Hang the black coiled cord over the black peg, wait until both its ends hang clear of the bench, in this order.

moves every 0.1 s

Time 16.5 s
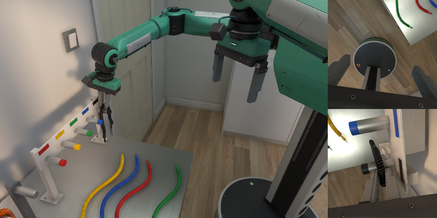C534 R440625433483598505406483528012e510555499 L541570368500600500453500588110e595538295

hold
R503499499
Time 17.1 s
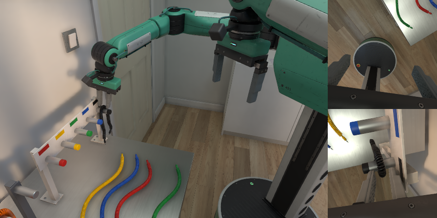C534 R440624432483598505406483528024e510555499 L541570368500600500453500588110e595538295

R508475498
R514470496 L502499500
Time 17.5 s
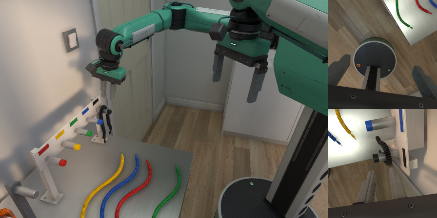C534 R448612430483598505406482528024e512551502 L541570368500600500453500588110e595538295

R538479489
R535483489
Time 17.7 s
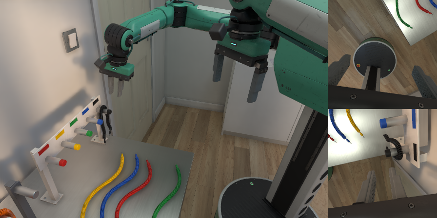C534 R456608428483598505406482528024e513549505 L541570368500600500453500588110e595538295

R529488491e501492501
R522491493
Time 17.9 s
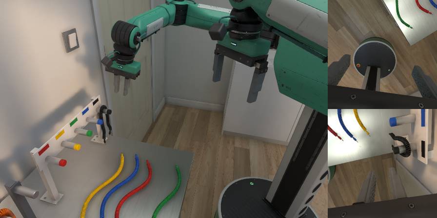C534 R461606426483598505406482528024e513547506 L541570368500600500453500588110e595538295

R513495497
hold
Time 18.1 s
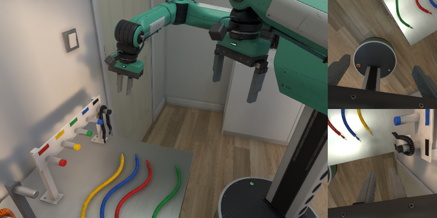C534 R463606426483598505406483528024e514546506 L541570368500600500453500588110e594538295

hold
hold
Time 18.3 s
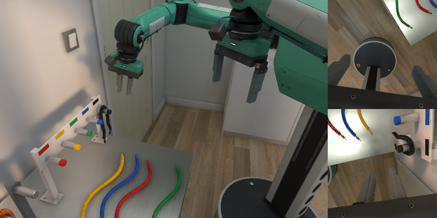C534 R463606426484599505406483528024e514546506 L541570368500600500453500588110e594538295

hold
R502498499500500501540
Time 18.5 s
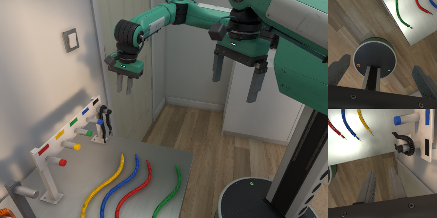C534 R463606426484599505406483528024e514546506 L541570368500600500453500588110e594538295

R502498499500500501540
R502499500500500500540
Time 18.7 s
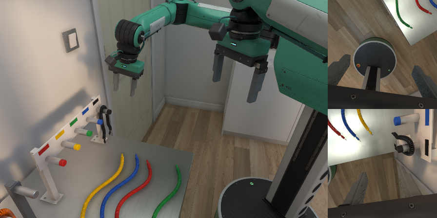C534 R463605426483598505406482528063e514546506 L541570368500600500453500588110e595538295

R501499500500500500540
R501499500500500500540
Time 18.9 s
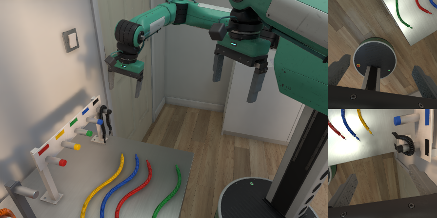C534 R463606426483598505406482528102e514546506 L541570368500600500453500588110e595538295

hold
hold
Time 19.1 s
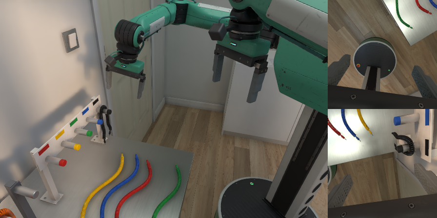C534 R463606426483598505406483528110e514546506 L541570368500600500453500588110e595538295

hold
hold
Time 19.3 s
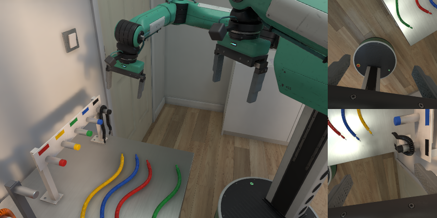C534 R463606426483598505406483528110e514546506 L541570368500600500453500588110e595538295

hold
hold
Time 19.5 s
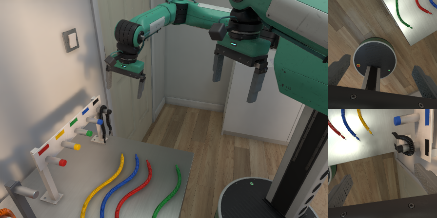C534 R463606426483598505406483528110e514546506 L541570368500600500453500588110e595538295

hold
hold
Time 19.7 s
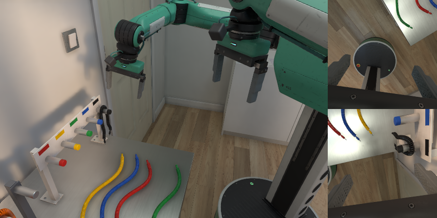C534 R463606426483598505406483528110e514546506 L541570368500600500453500588110e595538295

hold
hold
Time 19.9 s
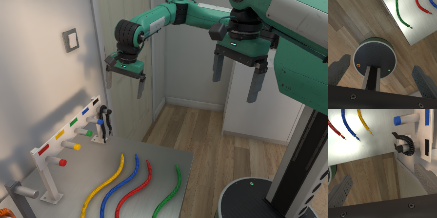C534 R463606426483598505406483528110e514546506 L541570368500600500453500588110e595538295

hold
hold
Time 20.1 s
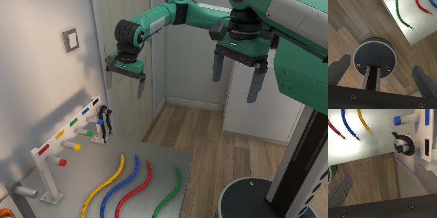C534 R463606426483598505406483528110e514546506 L541570368500600500453500588110e595538295

hold
hold
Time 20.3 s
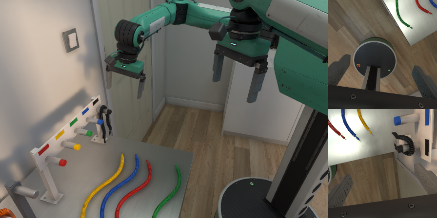C534 R463606426483598505406483528110e514546506 L541570368500600500453500588110e595538295

hold
hold
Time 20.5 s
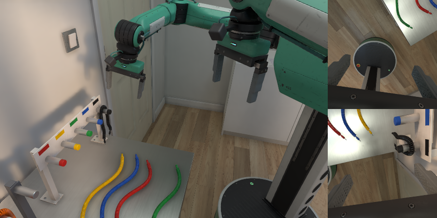C534 R463606426483598505406483528110e514546506 L541570368500600500453500588110e595538295

hold
hold
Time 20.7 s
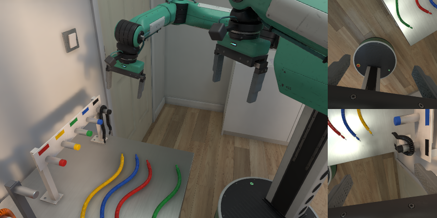C534 R463606426483598505406483528110e514546506 L541570368500600500453500588110e595538295

done
